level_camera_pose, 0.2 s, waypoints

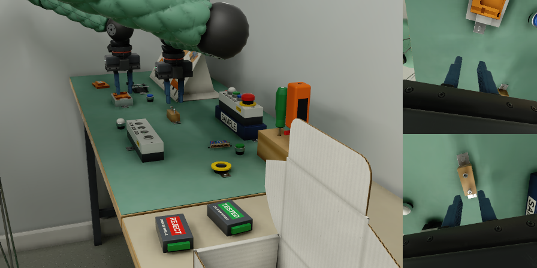R -86 424 1508, 0 100 0, 95 0 32, 30. L -262 421 1608, 1 100 0, 95 -1 32, 30. Base. Camera 498, 0 34 94, 100 0 0
R478606627500600500595500532030 L434605652501600500595499532030 B500500500

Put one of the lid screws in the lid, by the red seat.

R478611627500600500595500532030
